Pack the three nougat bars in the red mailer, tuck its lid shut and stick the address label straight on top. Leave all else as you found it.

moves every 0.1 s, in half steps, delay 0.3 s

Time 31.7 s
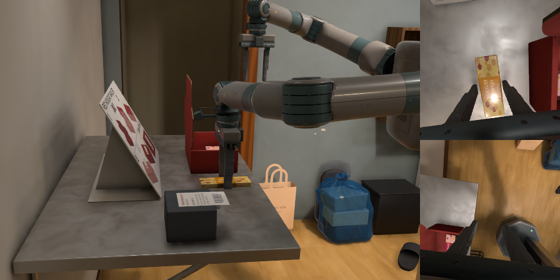C516 R545557662500600500599500513062e612507711 L513618544500600500483500599059e552541469

hold
L502498498500500500497
hold
L500498498500500500497
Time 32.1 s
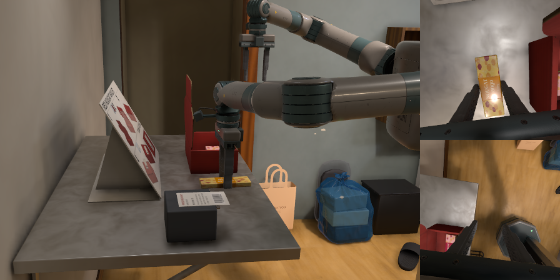C516 R545557662500600500599500513062e612507711 L513618544500600500483500599053e552541469

hold
hold
L502498500
L502494500
L502476500500502500500
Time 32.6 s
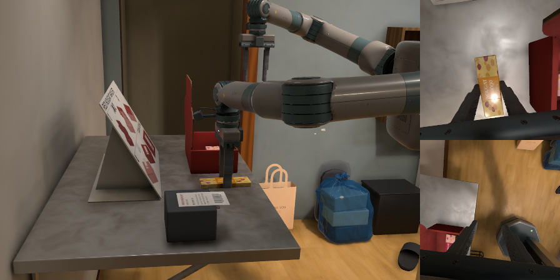C516 R545557662500600500599500513062e612507711 L513618544500600500483500599049e552541469

L502450500500508500500
L503418510502528500500
L505392520500552500500e495440520
L506378536500570500500
L509376553500580500500
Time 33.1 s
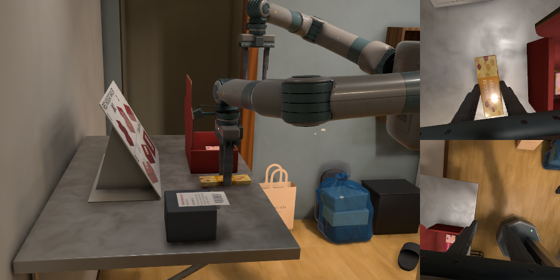C516 R545557662500600500599500513062e612507711 L513615544500600499484501599049e551539469

L512388573500584500500
L515404591500586500500
L518432609500588500500
L517456621500588500500e483478617
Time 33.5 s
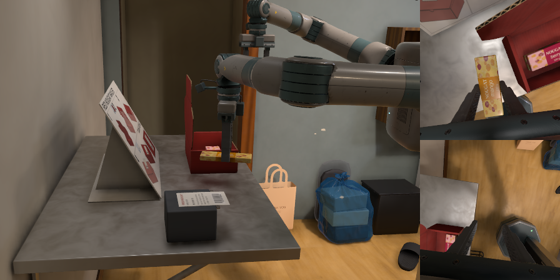C516 R545557662500600500599500513062e612508711 L514596550500600500518500598049e551529473

L513486631500588500500e487494625
L504508632500586500500e490508634
L491526628500586500500e496522636
L475532617502582500500e503528628
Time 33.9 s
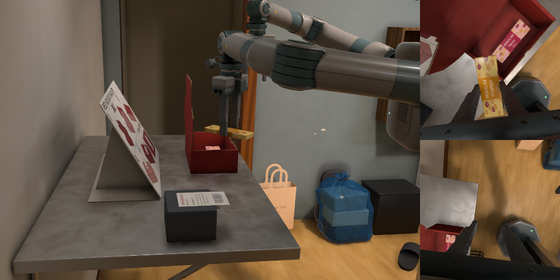C516 R545557662500600500599500513062e612508711 L516584567500600500564500577049e548523488

L463528592502570502500
L456520566502556502500
L468510534502534502500
L481504513
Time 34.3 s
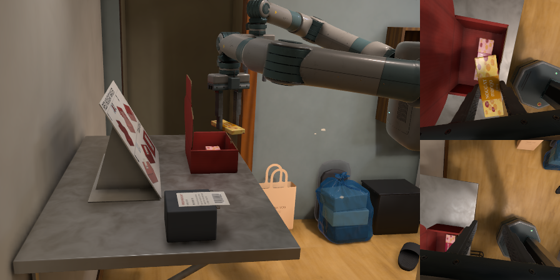C516 R545557662500600500599500513062e612508711 L515586589501600499593499537049e547524510

hold
hold
L502496498500500502500
L502496498
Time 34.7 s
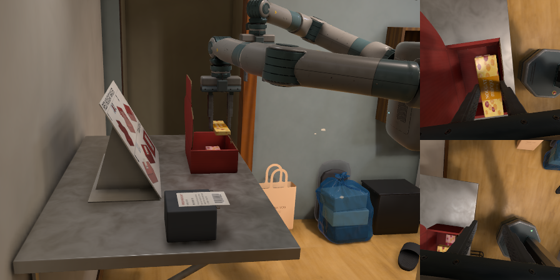C516 R545557662500600500599500513062e612508711 L510589598501600500599499513049e548527522

L498508498
L492528496
L488550495
L486566495
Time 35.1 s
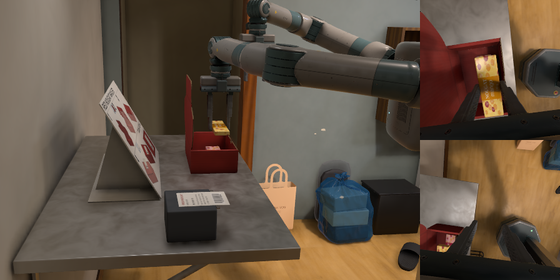C516 R545557662500600500599500513062e612508711 L509589598500600500599500512049e548527522

L490572497
L496570498
L500558498e502536504
L502544498e502526506
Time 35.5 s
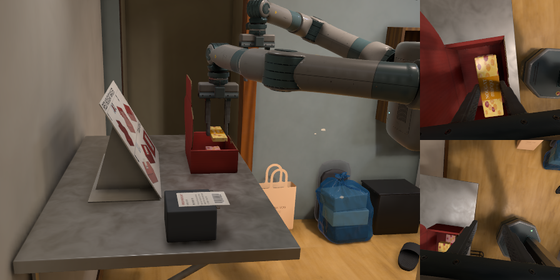C516 R545557662500600500599500513062e612508711 L507596597500600500599500512049e548531522

L502528498e502512506
Le502506508
hold
hold
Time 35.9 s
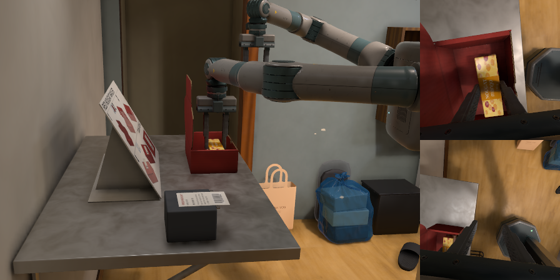C516 R545557662500600500599500513062e612507711 L506607597500600500599500512049e548537523

hold
R502498498500500500497 L502498496500500500514
R502498498500500500496
R502498498500500500497
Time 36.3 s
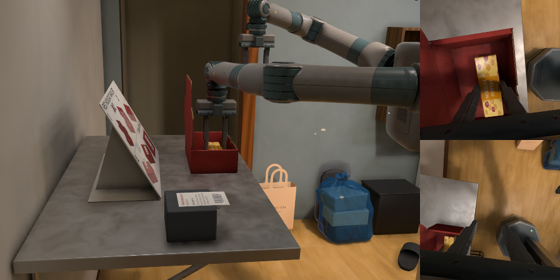C516 R545557662500600500599500513062e612508711 L506609597500600500599500513049e548538523

L502498498
R502498496500500500497
hold
R502498496500500500497
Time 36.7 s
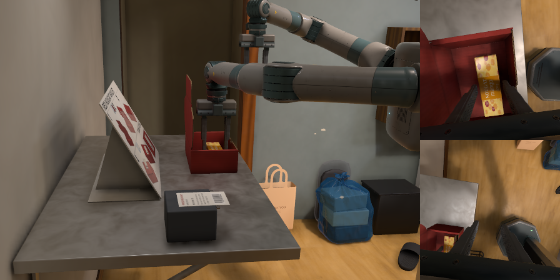C516 R545557662500600500599500513056e612508711 L506609597500600500599500513063e548538523

hold
R502498498500500500497
hold
R500494498 L502494498
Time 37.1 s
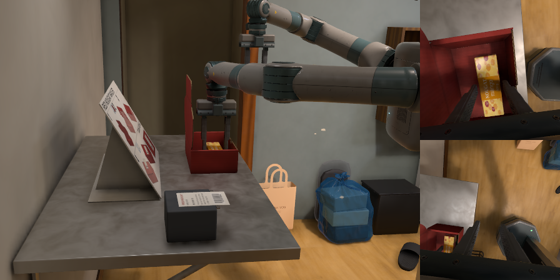C516 R545557662500600500599500513050e612508711 L506609597500600500599500513063e548538523

R485484489 L502472498
R463472478 L504444498
R434464462 L510414499
R411464451502500500497 L520396495502500500500
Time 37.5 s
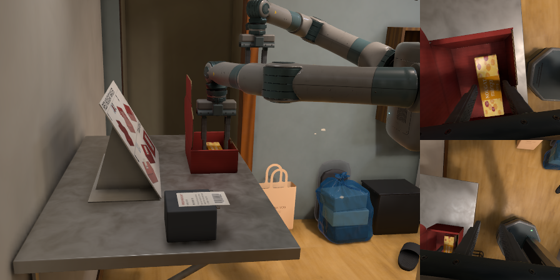C516 R545557662501600500599499513047e612508711 L506609597500600500599500513063e548538523

R395470442e410470419 L537388484506500500500
R387478439502498502500 L550390467510500501500
R385488437 L553392447514500501500e496448400
R385496437 L548396433518500501500e499454386
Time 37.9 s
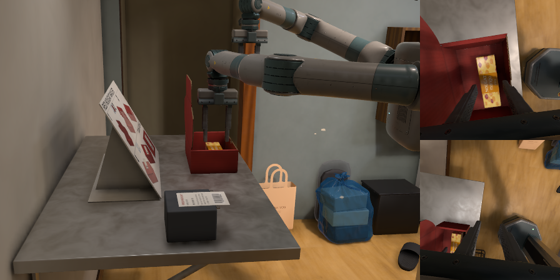C516 R538553658501600499599499513046e603504704 L507600597500600500599500513063e548532522

R387504437 L531398420518500501500
R385512439 L513402413518500501500
R385518441 L491408407518500501500
R387526441 L473416404518500501500
